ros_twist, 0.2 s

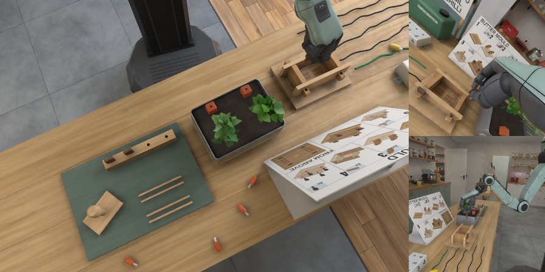R 549 365 196, 2 -1 -100, 95 30 2, 3, tips 21 49 146, 28 72 149, 5 69 147, -13 48 80. Camera 916 -11 904, -28 4 -96, 26 96 -4

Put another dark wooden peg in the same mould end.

twist: {linear: {x: 0.054, y: 0.224, z: -0.058}, angular: {x: 0.00, y: -0.05, z: -0.01}}
gripper: {position: 0.000}
thumb: {thumb_x: 0.000, thumb_y: 0.000, thumb_z: 0.000}
index: {index_x: 0.000, index_y: 0.000, index_z: 0.000}
middle: {middle_x: 0.000, middle_y: 0.000, middle_z: 0.000}
ring: {ring_x: 0.000, ring_y: 0.000, ring_z: 0.000}
